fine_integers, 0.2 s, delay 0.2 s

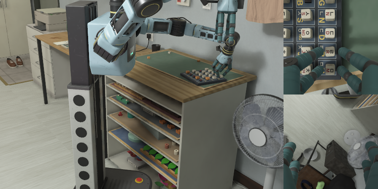R 493 -241 397, 0 0 -100, 0 100 0, 112, tips 19 -66 131, 19 66 131, -19 66 131, -19 -66 131. L 555 382 53, -18 29 -94, 85 53 0, 23, tips 19 20 131, 19 -19 131, -19 -20 131, -19 19 131. Base. Camera 377 -1387 636, -14 91 -39, 99 15 1
49292,-24079,39677,4,-31398,3,11170,1858,-6585,13116,1857,6569,13122,-1857,6569,13122,-1857,-6569,13122,55478,38161,5273,-13693,-24724,-2460,2302,1858,1990,13133,1857,-1932,13132,-1857,-2010,13098,-1857,1948,13114,0,0,0

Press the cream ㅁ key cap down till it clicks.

49300,-24085,39675,4,-31390,3,11170,1858,-6583,13116,1857,6567,13123,-1857,6567,13123,-1857,-6567,13123,54574,37650,6797,-13718,-24585,-2054,2854,1858,2168,13133,1857,-2225,13037,-1857,-2212,13093,-1857,2139,13110,-3,-4,0
